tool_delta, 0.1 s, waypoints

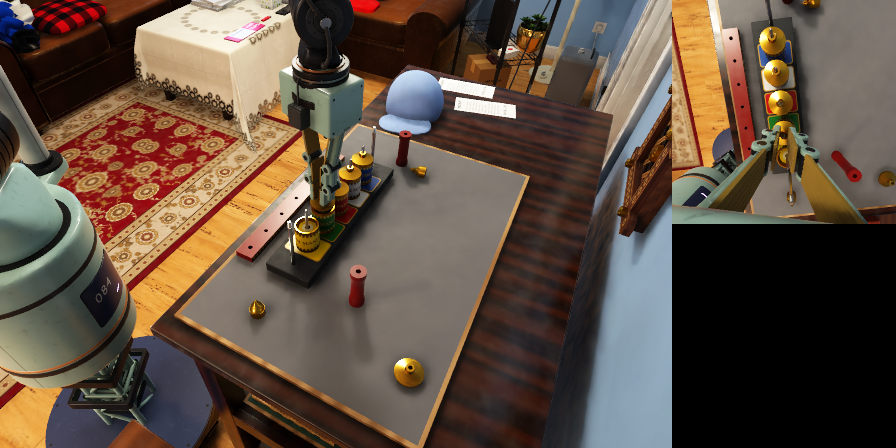R -24 569 657, -1 100 0, 72 0 -70, 14. Camera 707, 0 71 70, 100 0 0

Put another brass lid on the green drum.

R500500510500501501514
